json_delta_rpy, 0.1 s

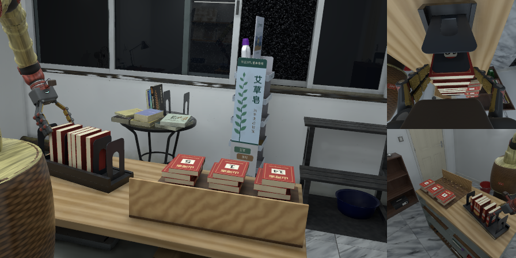R 669 139 173, -17 -55 -82, 95 -30 0, 112. Base. Camera -595 -602 588, 95 15 -27, 17 -98 5

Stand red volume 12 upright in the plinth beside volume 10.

{"arm": {"position": {"x": -0.2, "y": -0.3, "z": 0.5}, "grip": 0.94}}
